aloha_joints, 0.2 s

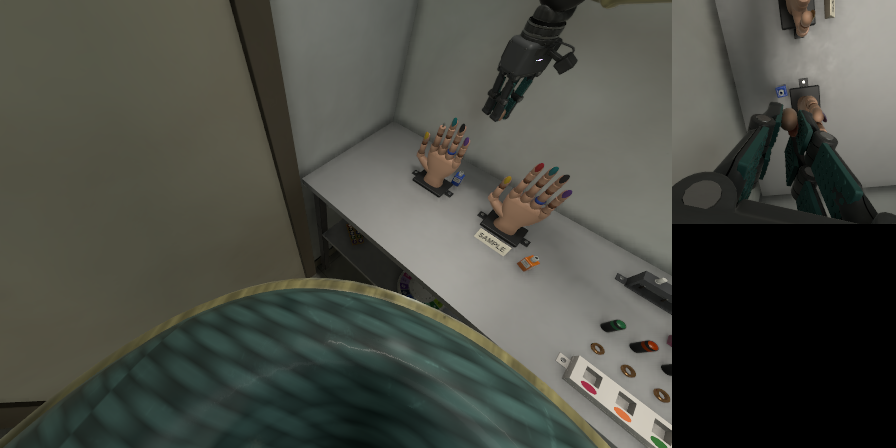R joints 129 26 53 91 -56 -75 6, 797 -102 1031, 2 -1 -100, -67 74 -2, 15. Torso joints 530. Camera 115 29 1366, 51 23 -83, 41 -91 0
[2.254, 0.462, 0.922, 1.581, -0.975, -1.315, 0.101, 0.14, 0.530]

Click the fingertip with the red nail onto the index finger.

[2.229, 0.418, 0.964, 1.551, -0.980, -1.329, -0.025, 0.00, 0.531]
